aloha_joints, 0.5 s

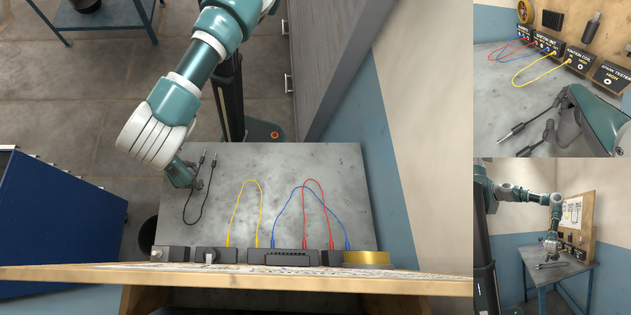R joints -48 79 -74 94 -79 -79 -148, -22 -443 870, 32 31 -90, 70 -71 1, 14, tips 17 27 106, 17 67 108, 7 44 74, -10 40 66, -22 39 59. Torso joints 867. Base. Camera 232 -627 1705, -18 32 -93, 93 36 -5
[-0.834, 1.372, -1.300, 1.633, -1.378, -1.381, -2.575, 0.14, 0.017, 0.027, 0.106, 0.017, 0.067, 0.108, 0.007, 0.044, 0.074, -0.010, 0.040, 0.066, -0.022, 0.039, 0.059, 0.867, 0.000, 0.000, 0.000]

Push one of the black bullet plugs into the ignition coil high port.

[-0.796, 1.369, -1.357, 1.514, -1.798, -1.274, -2.900, 0.15, 0.017, 0.027, 0.106, 0.017, 0.068, 0.108, 0.007, 0.044, 0.074, -0.010, 0.040, 0.066, -0.022, 0.040, 0.059, 0.867, 0.000, 0.000, 0.000]
